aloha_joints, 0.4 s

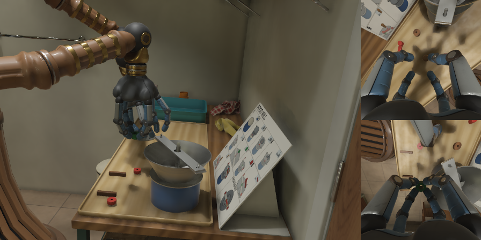R joints 32 54 -79 100 55 -104 93, 650 -62 1001, 0 0 -100, 84 -54 0, 24, tips 0 -21 179, 22 -1 178, 0 23 179, -22 0 178. L joints 50 62 -107 115 -145 76 -12, 656 117 946, 42 -8 -90, 6 -99 12, 58, tips 0 38 179, 39 0 179, 0 -39 179, -39 0 179. Torso joints 485. Base. Camera 958 -901 1337, -19 93 -31, 97 22 6
[0.876, 1.078, -1.870, 2.011, -2.533, 1.319, -0.205, 0.30, 0.000, 0.038, 0.179, 0.039, 0.000, 0.179, 0.000, -0.039, 0.179, -0.039, 0.000, 0.179, 0.552, 0.942, -1.382, 1.744, 0.959, -1.819, 1.617, 0.12, 0.000, -0.021, 0.179, 0.022, -0.001, 0.178, 0.000, 0.023, 0.179, -0.022, 0.000, 0.178, 0.485, 0.000, 0.000, 0.000]

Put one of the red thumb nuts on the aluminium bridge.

[0.838, 0.914, -1.762, 1.972, -2.498, 1.504, 0.141, 0.30, 0.000, 0.039, 0.179, 0.038, 0.000, 0.179, 0.000, -0.039, 0.178, -0.039, 0.000, 0.179, 0.458, 1.101, -1.334, 1.486, 1.072, -1.736, 1.496, 0.05, 0.000, -0.011, 0.174, 0.011, 0.000, 0.173, -0.001, 0.008, 0.172, -0.010, -0.001, 0.172, 0.485, 0.000, 0.000, 0.000]
